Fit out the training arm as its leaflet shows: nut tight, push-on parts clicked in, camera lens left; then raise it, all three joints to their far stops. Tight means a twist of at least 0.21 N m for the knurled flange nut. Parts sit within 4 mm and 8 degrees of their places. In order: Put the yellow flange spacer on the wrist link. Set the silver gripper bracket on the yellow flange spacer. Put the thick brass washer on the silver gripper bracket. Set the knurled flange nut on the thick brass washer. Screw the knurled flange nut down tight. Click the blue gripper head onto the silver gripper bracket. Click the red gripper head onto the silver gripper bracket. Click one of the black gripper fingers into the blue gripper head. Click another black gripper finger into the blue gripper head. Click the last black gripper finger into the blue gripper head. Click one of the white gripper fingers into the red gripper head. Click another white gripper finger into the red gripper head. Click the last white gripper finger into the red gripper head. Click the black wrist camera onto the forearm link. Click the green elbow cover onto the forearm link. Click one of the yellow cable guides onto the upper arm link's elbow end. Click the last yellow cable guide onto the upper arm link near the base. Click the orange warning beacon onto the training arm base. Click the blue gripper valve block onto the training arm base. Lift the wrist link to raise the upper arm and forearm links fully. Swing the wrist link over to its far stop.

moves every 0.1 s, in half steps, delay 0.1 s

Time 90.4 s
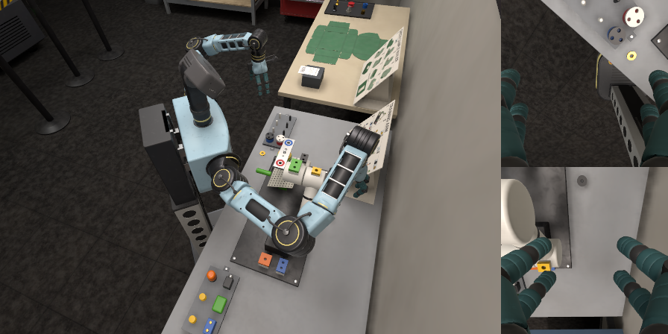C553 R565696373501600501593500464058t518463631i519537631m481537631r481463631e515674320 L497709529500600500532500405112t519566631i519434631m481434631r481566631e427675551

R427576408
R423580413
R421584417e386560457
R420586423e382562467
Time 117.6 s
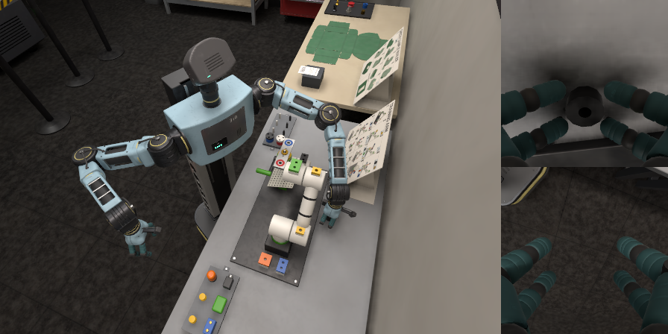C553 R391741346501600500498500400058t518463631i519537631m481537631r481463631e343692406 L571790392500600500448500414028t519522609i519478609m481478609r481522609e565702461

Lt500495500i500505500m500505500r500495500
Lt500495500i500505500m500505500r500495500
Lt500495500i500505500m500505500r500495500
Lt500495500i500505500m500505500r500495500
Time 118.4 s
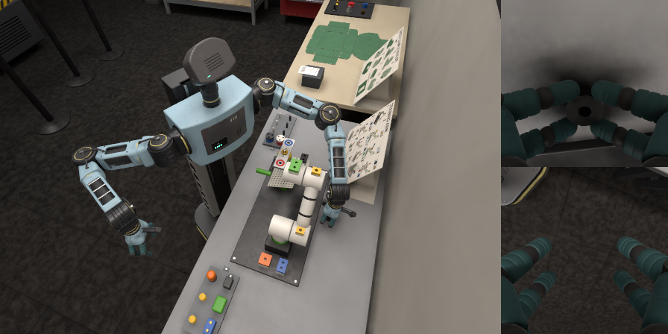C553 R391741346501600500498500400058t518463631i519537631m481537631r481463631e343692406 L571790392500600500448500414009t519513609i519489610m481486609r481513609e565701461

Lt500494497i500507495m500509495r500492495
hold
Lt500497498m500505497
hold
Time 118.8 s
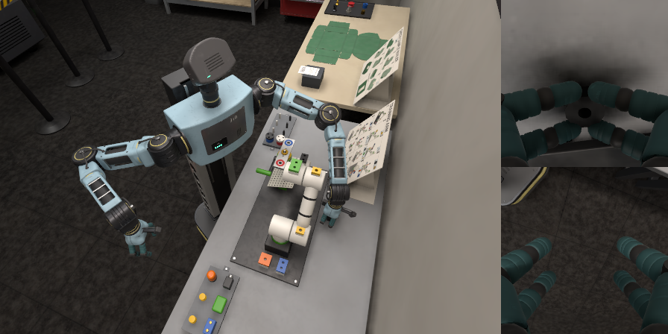C553 R391741346501600500498500400058t518463631i519537631m481537631r481463631e343692406 L571790392500600500448500414004t519510607i519490608m481490607r481511608e565702461

hold
L500486502
L500472502
L500460502
L500456502
L500468502
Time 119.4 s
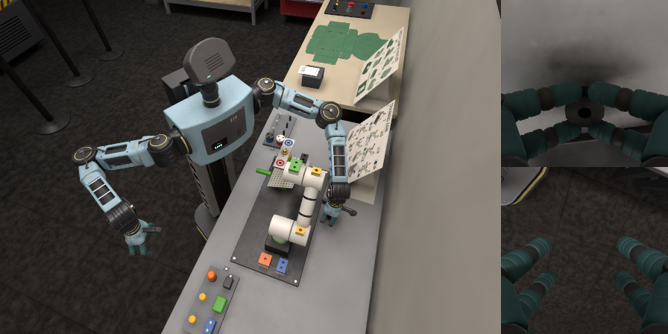C553 R391741346501600500498500400058t518463631i519537631m481537631r481463631e343692406 L571787392500600500448500415004t519510607i519490608m481490607r481511608e566700462

L500482502
hold
hold
hold
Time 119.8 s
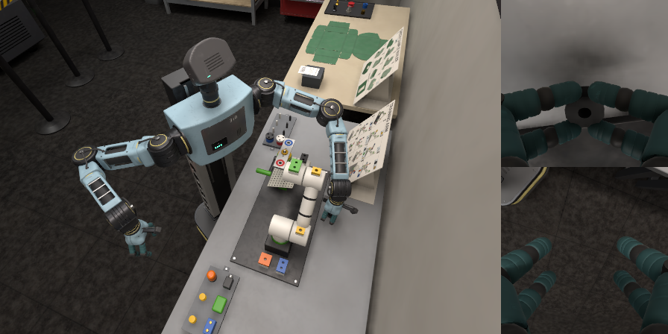C553 R391741346501600500498500400058t518463631i519537631m481537631r481463631e343692406 L571783392500600500448500415004t519510607i519490608m481490607r481511608e567698463

L500498502e500492498
R500492502e500492498 L500492502e500486496
R500478502e500480498 L500480502e500476496
R500462502e500466498 L500464502e500464498
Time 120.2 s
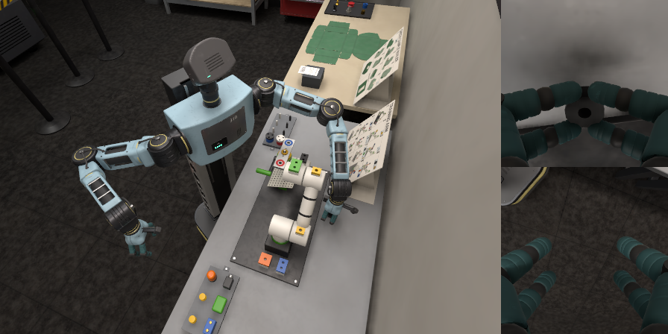C553 R391740346501600500498500400058t518463631i519537631m481537631r481463631e343692406 L571782392500600500448500414004t519510607i519490608m481490607r481511608e567697462

R500448502e500458498 L500448502e500454500
R500438504e500448498 L500436504e500446502
R500436504e500444498 L500436504e500442500
R500438502e500440498 L500438502e500440500
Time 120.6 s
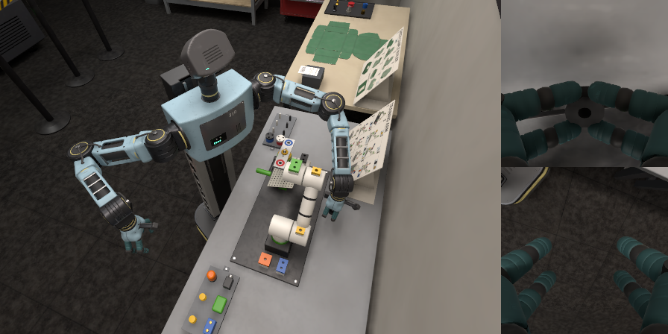C553 R391731346501600500498500400058t518463631i519537631m481537631r481463631e343686406 L571773392500600500448500414004t519510607i519490608m481490607r481511608e567690463

R500442502e500442498 L500442502e500442498
R500448502e500446498 L500446502e498448498
R500446502e500446498 L498446502e500448498
R500448502e500448498 L500450502e498450498
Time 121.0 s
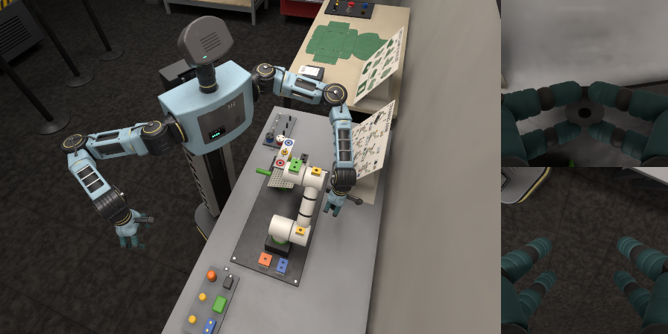C553 R391722346501600500498500400058t518463631i519537631m481537631r481463631e343676406 L571764392500600500448500415004t519510607i519490608m481490607r481511608e567680463

R500446502e500446498 L500446502e500448498
R500448502e500448498 L500448502e498450498
R500446504e500446498 L500446502e498446500
R500448504e500444500 L500448502e498446498
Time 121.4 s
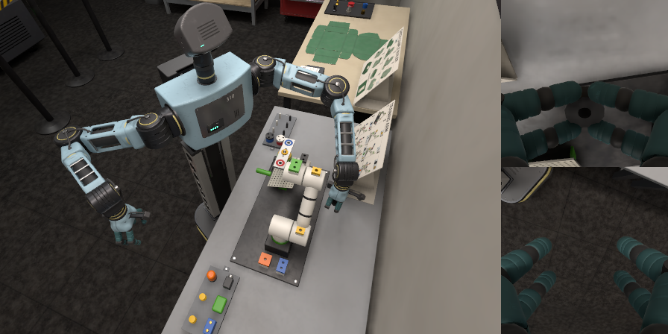C553 R391713346501600500498500400058t518463631i519537631m481537631r481463631e343667406 L571755392500600500448500414004t519510607i519490608m481490607r481511608e567671463

R500456504e500444500 L500456502e498450496
R500470502e500460500 L500470502e498466496
hold
hold
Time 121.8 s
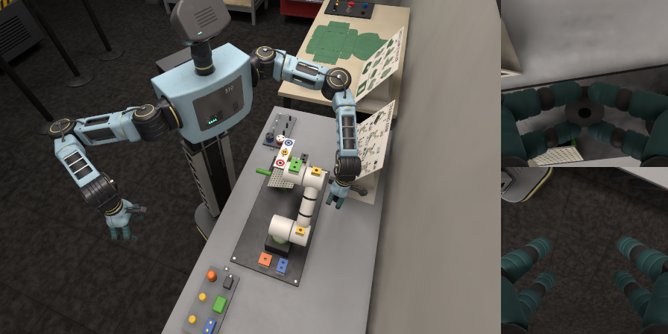C553 R391706347501600500498500400058t518463631i519537631m481537631r481463631e343658406 L571749392500600500448500414004t519510607i519490608m481490607r481511608e567663462

hold
hold
B499499502
B498498511
L498498504 B496495524
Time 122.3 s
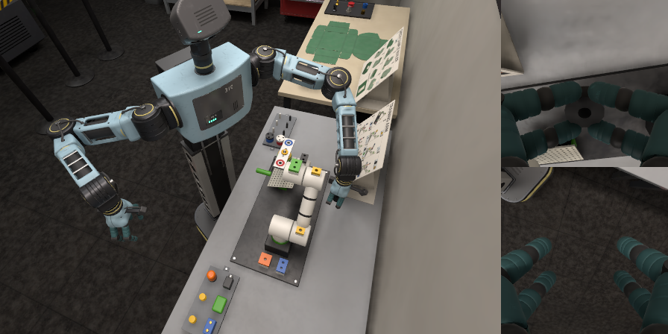C553 R392706346501600500499500400058t518463631i519537631m481537631r481463631e343658406 L571748392500600500449500414004t519510607i519490608m481490607r481511608e567663462

B493492536
B491489547
B489487557
B488485565
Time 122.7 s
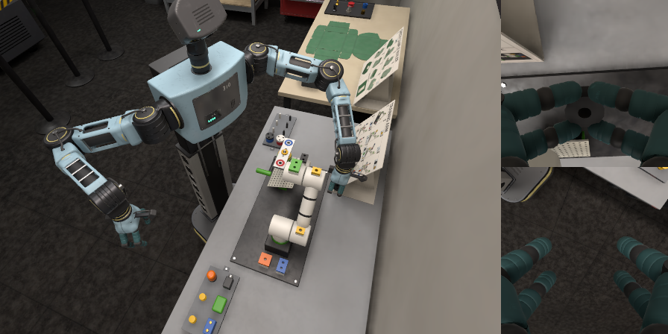C553 R401706341501600500511500401058t518463631i519537631m481537631r481463631e345658396 L573748408500600500459500409004t519510607i519490608m481490607r481511608e562662475

B487484570
B487483574
B486483576
B486483576
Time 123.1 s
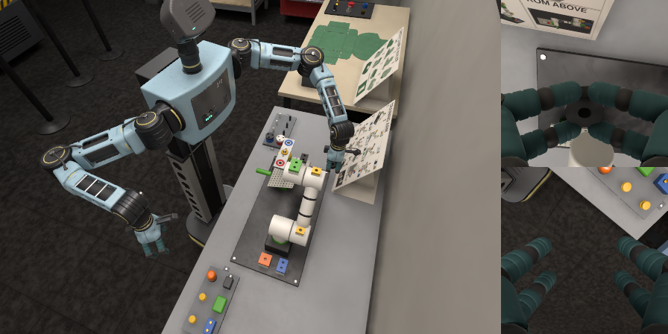C553 R419706333501600500532500405058t518463631i519537631m481537631r481463631e352657375 L573748436500600500480500402004t519510607i519490608m481490607r481511608e548662498

B487483574
B488484569
B488486562
B490488553
